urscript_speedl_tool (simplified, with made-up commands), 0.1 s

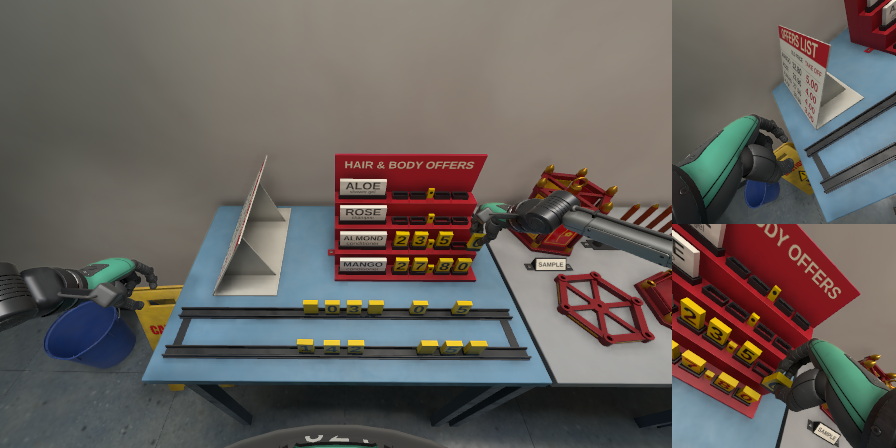R 363 524 459, 0 100 3, -1 -3 100, 7, tips 15 35 124, 24 58 125, 6 57 125, -10 41 57, -21 41 52. L -378 483 263, 0 100 0, 0 0 -100, 5, tips 15 -39 124, 21 -82 125, 6 -37 72, -10 -40 66, -22 -39 60. Base. Head 0 46. Camera 669, 0 72 69, 100 0 0

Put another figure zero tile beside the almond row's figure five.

right: speedl(in_tool([0.050, 0.105, 0.029, -0.04, 0.01, 0.04]), a=5)
right: rq_move(255)
right: set_thumb([0.000, 0.028, -0.009])
right: set_index([-0.002, -0.010, -0.005])
right: set_middle([-0.003, -0.012, -0.012])
right: set_ring([0.000, 0.000, 0.000])
right: set_little([0.000, 0.000, 0.000])
left: speedl(in_tool([0.000, 0.000, 0.000, 0.00, 0.00, 0.00]), a=5)
left: rq_move(242)
left: set_thumb([0.000, 0.000, 0.000])
left: set_index([0.000, 0.000, 0.000])
left: set_middle([0.000, 0.000, 0.000])
left: set_ring([0.000, 0.000, 0.000])
left: set_little([0.000, 0.000, 0.000])
set_base([0.000, 0.000, 0.00])
set_head([0.00, 0.00])
